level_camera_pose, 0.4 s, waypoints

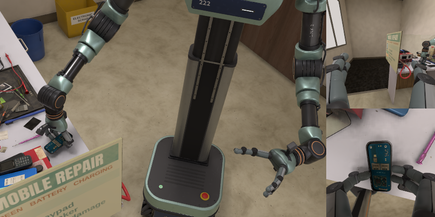R -298 1086 858, 0 100 0, -82 0 57, 41, tips 0 -30 130, 12 29 131, -12 28 131. L 345 849 602, -91 -6 -41, -41 3 91, 126, tips 0 79 143, 12 -78 144, -12 -78 144. Camera 1112, 7 71 70, 100 -9 0
R425772464500600500418500557041t500500500i500500500m500500500 L586712401409494459459503591126t500500500i500500500m500500500

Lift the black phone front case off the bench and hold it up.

R426771465499600499418500557026t500508497i500496499m500495499 L585712401409493460460504591126t500500499
